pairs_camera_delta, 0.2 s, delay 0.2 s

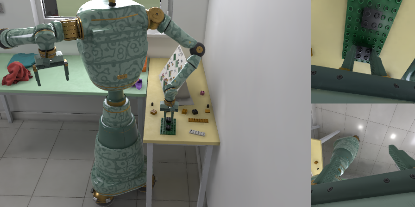R -449 -103 1373, -2 83 56, -91 22 -35, 110. L 81 96 1970, -2 82 57, -100 -6 4, 30. Base. Camera 1233, 2 -82 -57

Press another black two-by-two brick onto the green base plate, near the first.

R: position x=+0 y=+0 z=+0 | L: position x=+1 y=+5 z=+1 grip=-30 | base forward=+0 left=+0 turn_left=+0.0
